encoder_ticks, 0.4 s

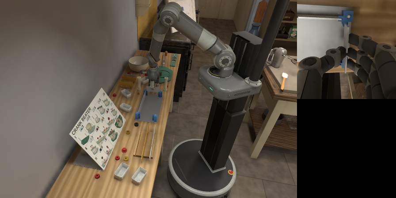R joints 24 50 -28 117 39 23 28, 346 -380 101, -6 -12 -99, -49 -86 13, 0, tips 0 -11 175, 30 9 177, 0 9 177, -30 9 177. Torso joints 930. Base. Camera 847 910 1036, -27 -75 -61, -94 33 1
2322,2621,1726,3375,2493,2314,2367,0,0,-11,175,30,9,177,0,9,177,-30,9,177,930,0,0,2048

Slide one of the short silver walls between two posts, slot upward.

2327,2626,1733,3372,2498,2309,2366,0,0,8,165,30,-2,172,0,-1,173,-30,-2,172,930,0,0,2048
